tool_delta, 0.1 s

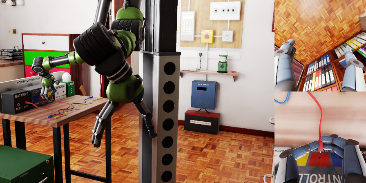R -533 418 1777, 1 100 3, -33 3 -94, 4, tips 0 -11 127, 12 10 130, -12 11 131. L -27 254 697, 0 100 0, 93 0 37, 126, tips 0 75 145, 12 -74 147, -12 -74 147. Base. Camera 1261, 0 20 98, 100 -1 0

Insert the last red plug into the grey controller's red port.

R497499500500500501496t500510494i500491495m500488493 L500500500 B500500500
